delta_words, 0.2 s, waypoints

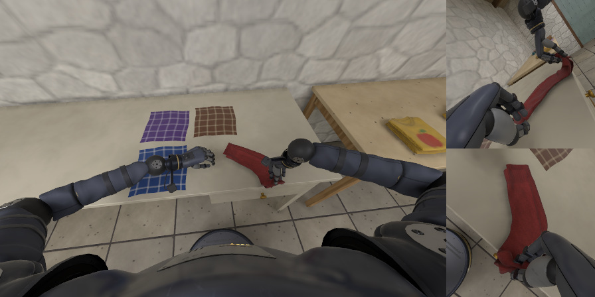R 216 587 250, 11 89 -44, -21 45 87, 3, tips 15 35 127, 22 54 127, 3 53 127, -13 47 121, -28 49 110. L -58 576 320, 48 85 22, -77 53 -36, 8, tips 15 -35 124, 21 -58 125, 4 -58 125, -12 -59 122, -28 -61 109. Base. Head -5 55. Camera 1454, 0 82 57, 100 0 0

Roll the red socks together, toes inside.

R left 1 down 4 away 1 tipnear 9 tipright 2 close 3t502527491i498486495m501491495r500500500l500500500 L right 0t500500500m500500500l500500500 B500500500
